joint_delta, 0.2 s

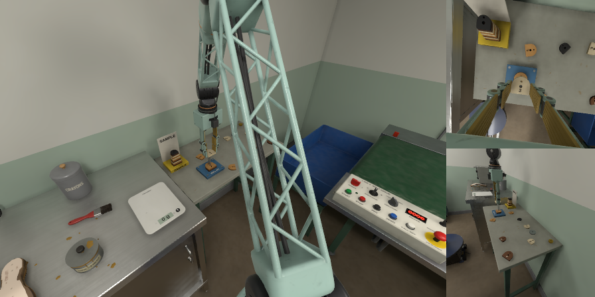R joints 27 39 104 0 36 -27, 708 -347 145, 0 0 -100, -1 -100 0, 54. Torso joints 155. Camera 45 152 779, 59 -53 -60, -67 -74 0

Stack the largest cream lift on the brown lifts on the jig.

R500502501500496500492
